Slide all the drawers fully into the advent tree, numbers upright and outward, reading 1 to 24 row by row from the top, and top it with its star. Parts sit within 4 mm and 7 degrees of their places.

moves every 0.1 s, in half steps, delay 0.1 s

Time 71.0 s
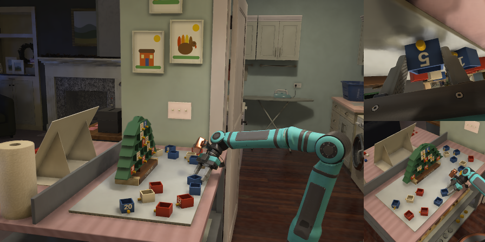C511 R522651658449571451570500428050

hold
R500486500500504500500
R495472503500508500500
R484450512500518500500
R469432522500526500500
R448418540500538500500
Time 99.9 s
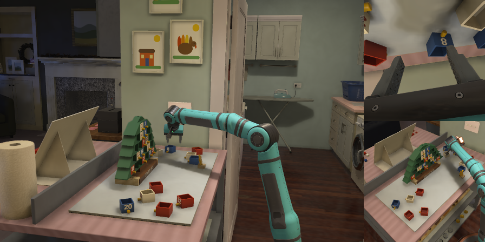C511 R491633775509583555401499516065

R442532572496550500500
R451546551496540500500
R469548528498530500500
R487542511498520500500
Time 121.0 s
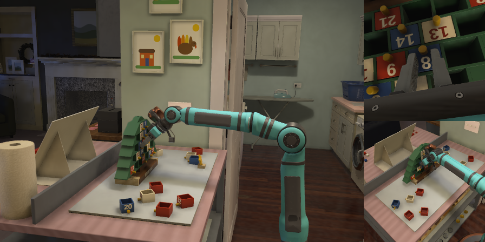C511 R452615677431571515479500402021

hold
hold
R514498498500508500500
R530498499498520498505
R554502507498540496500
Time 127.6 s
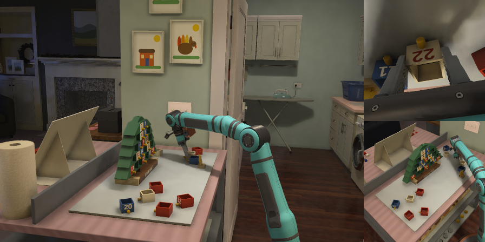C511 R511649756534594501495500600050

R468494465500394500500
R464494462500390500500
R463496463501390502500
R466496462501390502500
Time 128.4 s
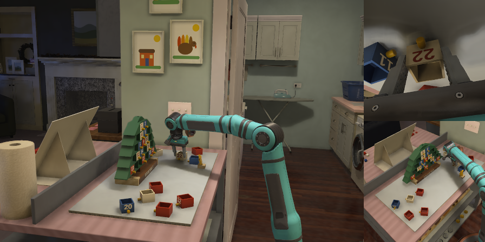C511 R500648746513594531407501538050

R490508486502466502500
R496508493
hold
hold
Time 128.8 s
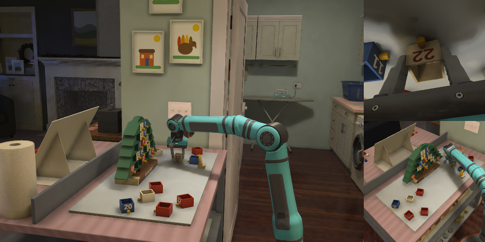C511 R498650743505594534401500512050

R503498499500500500500
hold
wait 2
R501496498500500500515
hold
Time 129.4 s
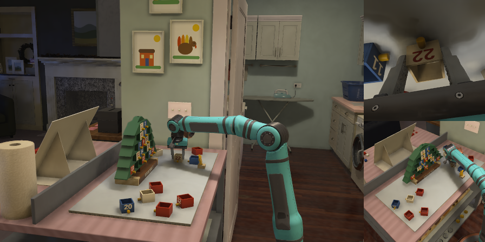C511 R498651743504594534401500512050

hold
hold
R501498496506500500500
R501498496516500497500
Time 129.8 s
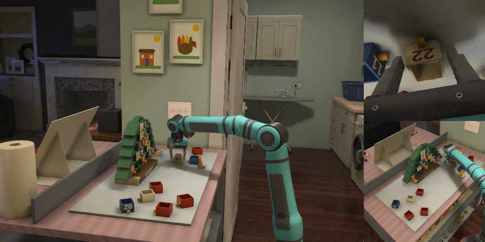C511 R498651743504594534401500512065

R501498496536500496500
R503498499555500493500
R501498498562500493494
R501498496557500494500
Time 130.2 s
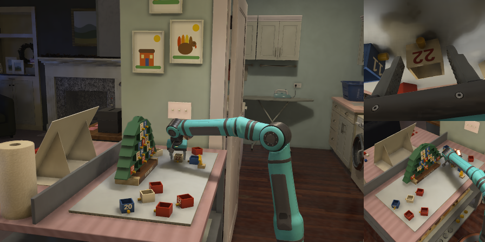C511 R498651743507582557401500512059

R499496496540500495500
hold
R500498500508498499486
hold
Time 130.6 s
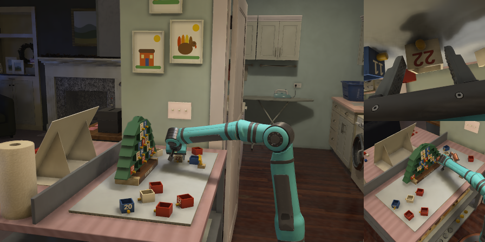C511 R498651743509571570401501512051

hold
hold
R502498498500500500493
R502498498500502500504
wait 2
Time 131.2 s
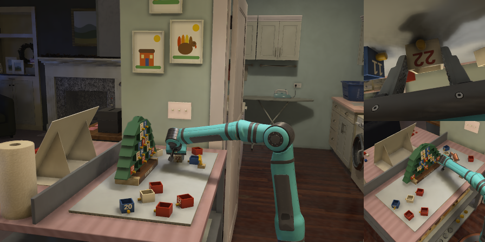C511 R498651743509571570401500512050

hold
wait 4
R500486496500494500500
R499476494500486500500
R493460479500470500500
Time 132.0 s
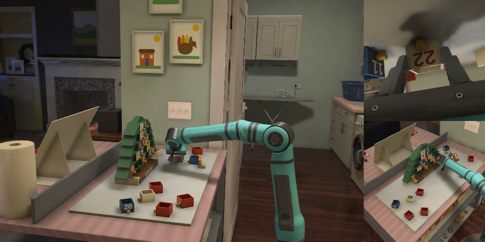C511 R498650743507571570400501510050

R485454463500454500500
R473454438500434502500
R463460420500418502500
R454468405499406502500
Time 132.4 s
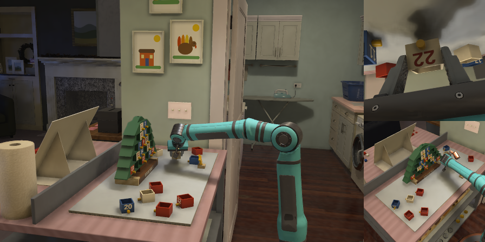C511 R494643735485571569403501477050

R450472399499402502500
R452478401501406503500
R454480406500412503500
R456482412500416503500
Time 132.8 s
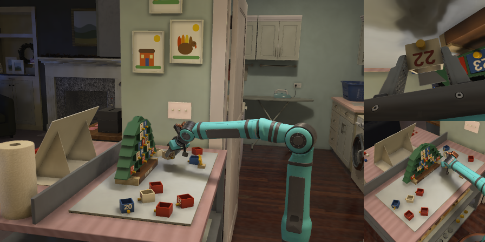C511 R486640721455571554424501435050

R454482413498416501500
R452484419498422501500
R453486431499432503500
R458488450498448502500
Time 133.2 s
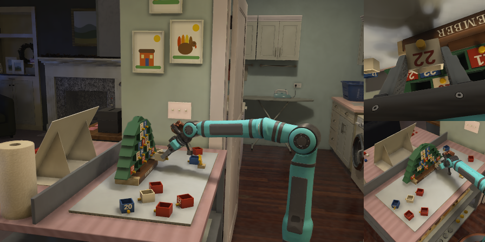C511 R478637705434571525465501406050

R468492469498468502500
R479496485500484500500
R490498494500494500500
hold
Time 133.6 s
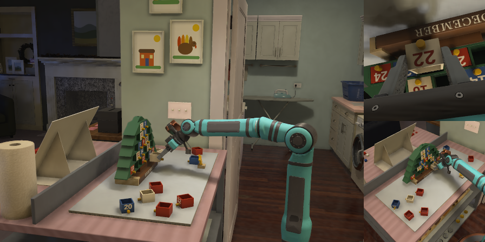C511 R473636702431571515479500402050

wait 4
R502498500
hold
hold
hold
R492498502
R480498503
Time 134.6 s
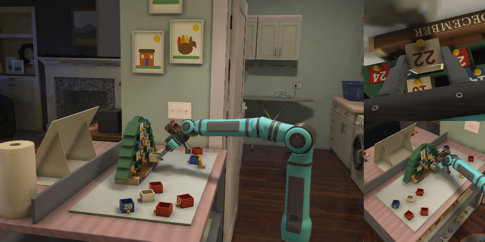C511 R473636702431571515479500402050

R474498505
R474498505
R480496503
R480496503
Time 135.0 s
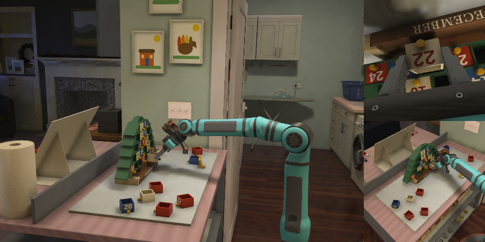C511 R469636703431571515479500402050

R472496505
R462498507
R460498507
R466498505
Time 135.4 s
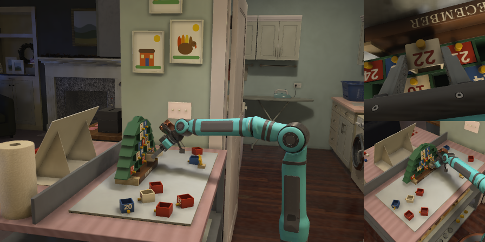C511 R463636704431571515479500402050

R480496503
R490498502
hold
hold
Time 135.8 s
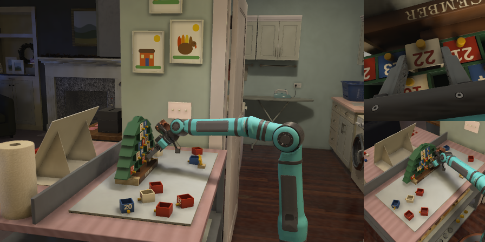C511 R460636705431571515479500402050

hold
R502496498500500500510
R502496498500500500508
hold
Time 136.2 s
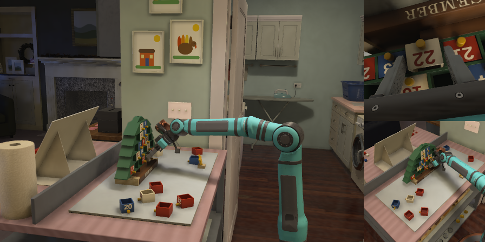C511 R460636705431571515479500402059

hold
R504498498
R518500497
R530502493
R534500491
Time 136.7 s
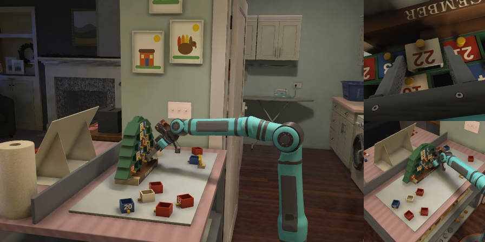C511 R460636705431571515479500402058

R526500493
R514500496
R506500498500500500463
R500498498
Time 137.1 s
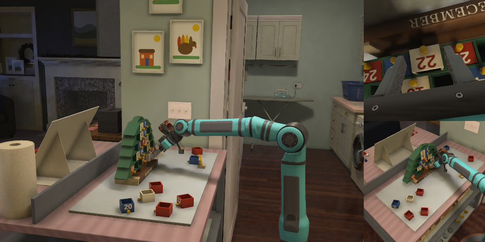C511 R465637704431571515479500402058

R494496500
R484496501
R476498505
R472498505
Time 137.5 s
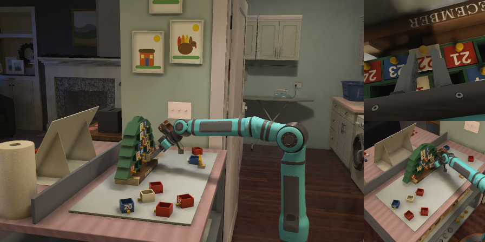C511 R464637704431571515479500402021

R472498505
R480498503
R488496502
R494496500
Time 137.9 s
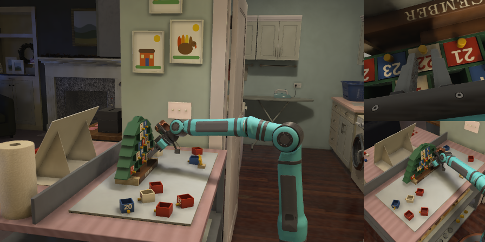C511 R458637705431571515479500402021

hold
hold
hold
R514498498500508500500
R528498497500518498504
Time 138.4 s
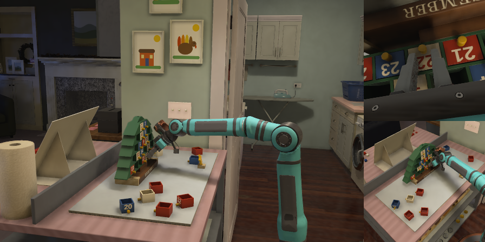C511 R458637705431571515479500402021

R550498497498538496500
R568496500498556494508
R576498506496570492500
R581498516495578491508
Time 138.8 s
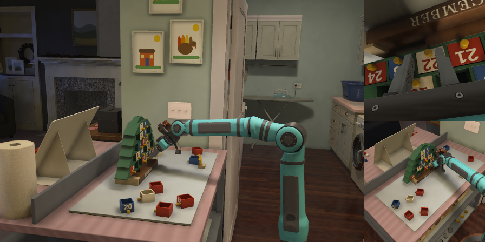C511 R466637705438573528458500409033

R582502524493586489500
R582502531492594490509
R583502536491600491500
R584500538488604493509
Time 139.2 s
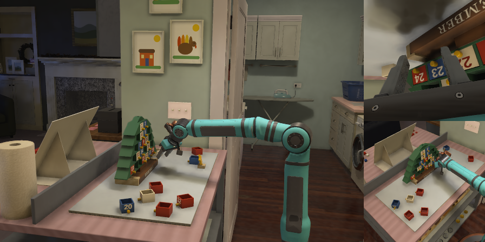C511 R479638709462578550420499440050

R586502539486604493500
R586502538486604495505
R583502538486602496500
R576502541487604498500
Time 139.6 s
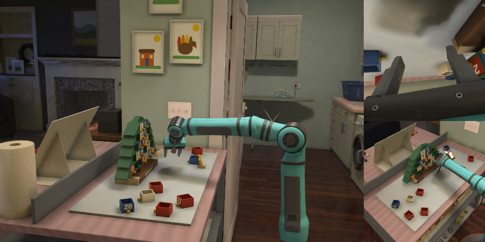C511 R493638715496582556400499494064

R566504544485604500500
R556504544485604504500
R547504547486602506500
R539502546489602507500
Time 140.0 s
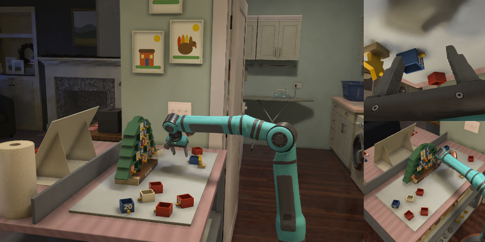C511 R503639723525587543414499551064

R535502549490602509500
R534502549491602510500
R535504549493602511500
R534504547494600512500
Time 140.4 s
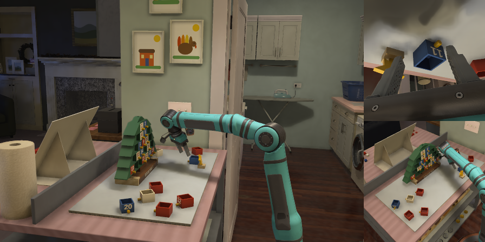C511 R509640731538591519457499590064

R531506542497594511500
R527510538499582512500
R522512526500562507500
R514512517500542504500
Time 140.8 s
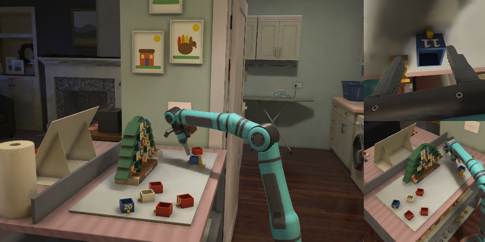C511 R514641738536593497509500600064

R508508507499524502500
hold
hold
hold
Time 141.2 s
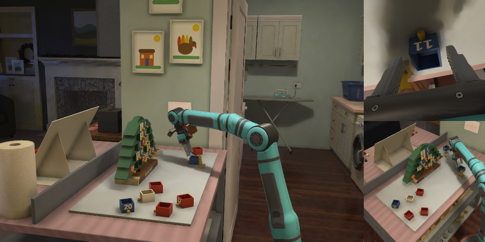C511 R515643740534594491524500597064

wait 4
R501496496
hold
hold
hold
R503504497
R507512497502500500500
R511526496
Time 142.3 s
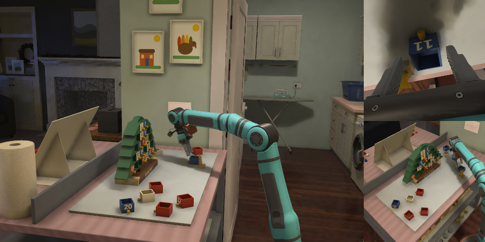C511 R515644740534594491523500597064

R514534495502500500495
R512534495
R509526496
R505516497
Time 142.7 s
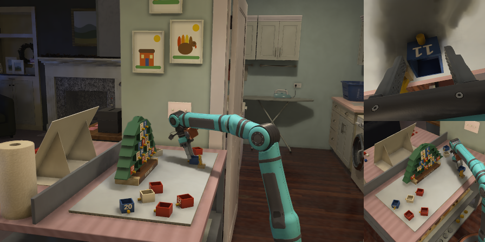C511 R517649740534594492523500597059

hold
hold
hold
R503496497500500500486
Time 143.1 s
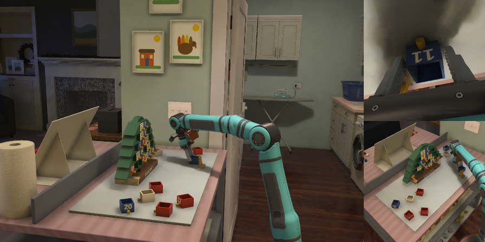C511 R518651740534594492523500597059

hold
hold
hold
R500498498500500500493
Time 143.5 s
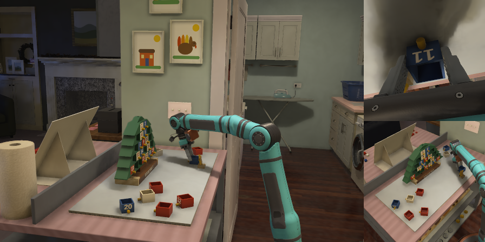C511 R518651740534594492523500597050

R500498498500500500504
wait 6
R501486496500490500500
R499474496500480500500
R494458492500458500500
R485448487500440500500
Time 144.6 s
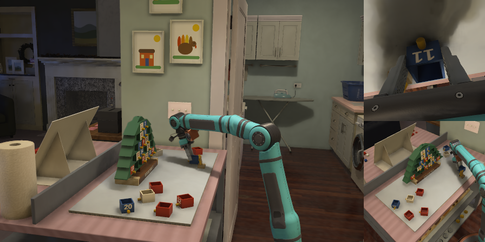C511 R518649739534594494517500599050

R475444481500420500500
R467446476500408500500
R461452472502400501500
R457456470502396501500
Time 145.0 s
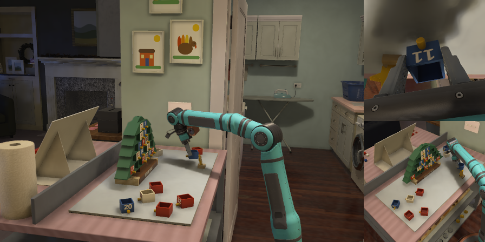C511 R514641737534594507479501598050

R455460468501394501500
R453460466500394500500
R454462466500396500500
R453462468500396500500
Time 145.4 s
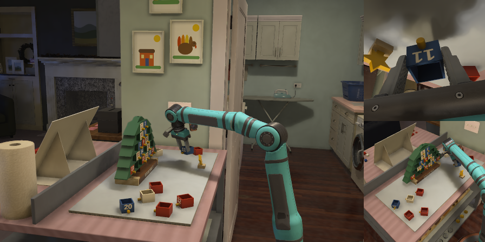C511 R506635733524594525427501568050

R455462468500396502500
R454462468500394502500
R455460468502396502500
R454460468501396503500
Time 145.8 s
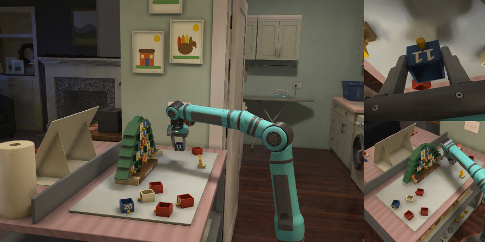C511 R498628727503594534400501506050

R455462470501396503500
R456462469499394502500
R454462469500394500500
R453462467500396500500
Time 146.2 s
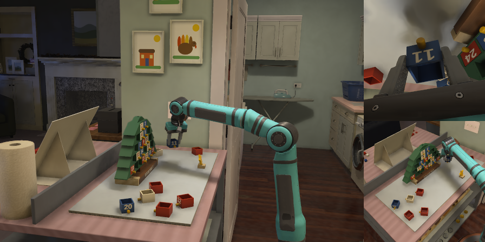C511 R491623722485594531411501455050

R453462470501400502500
R454464472499404503500
R457470478498420502500
R461476484498436500500
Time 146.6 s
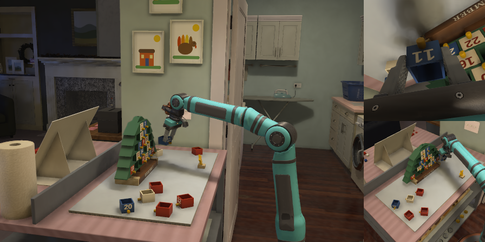C511 R482617717471594517451501413050

R469484492500460500500
R476490496500478500500
hold
hold
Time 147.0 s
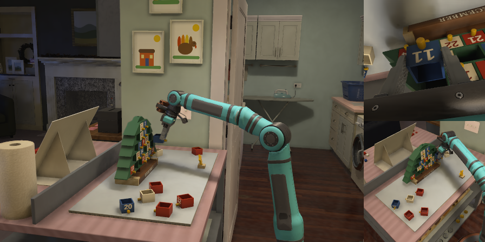C511 R476614716467594507479500402050

hold
R501498498
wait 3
R492498500
R481498501499500502500
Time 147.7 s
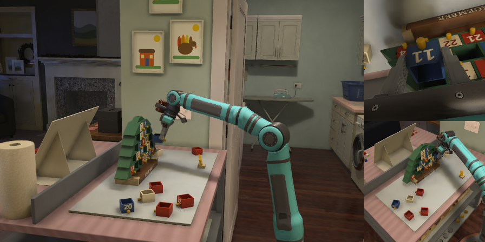C511 R476614716467594507479500402050

R474500503
R474498503
R479496502
R479496502
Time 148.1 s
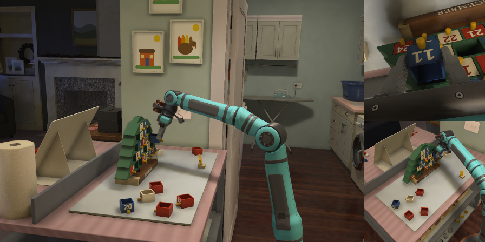C511 R471614717466594507479500402050

R472498505
R463498506
R461496506
R465498505
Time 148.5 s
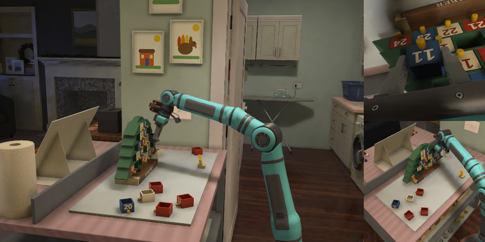C511 R465614718466594507479500402050

R479498502
hold
R499496498
hold
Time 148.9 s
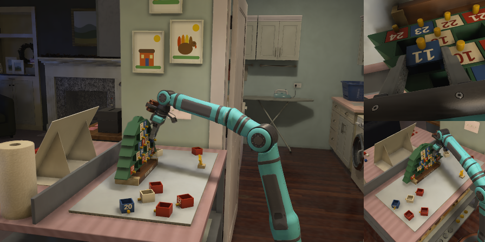C511 R462614718466594507479500402050

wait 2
R502498499500500500510
R505498497502500501508
R520500495502500509500
R536500491505500520500
